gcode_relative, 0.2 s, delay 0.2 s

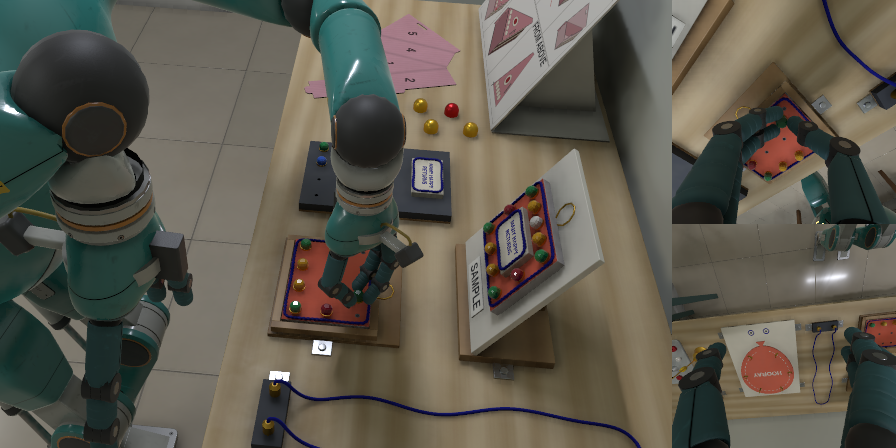R 359 -415 264, 0 0 -100, 0 100 0, 126, tips 0 -75 146, 12 74 147, -12 74 147. L 498 -129 60, 1 1 -100, -67 -74 -1, 5, tips 0 12 146, 12 -9 147, -12 -11 147. Base. Camera 544 -755 744, -9 73 -68, 99 15 3

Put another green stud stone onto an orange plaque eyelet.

T2 G91 G1 X0.3 Y0.0 Z-4.0 A0.0 B0.0 C0.0 S0.0
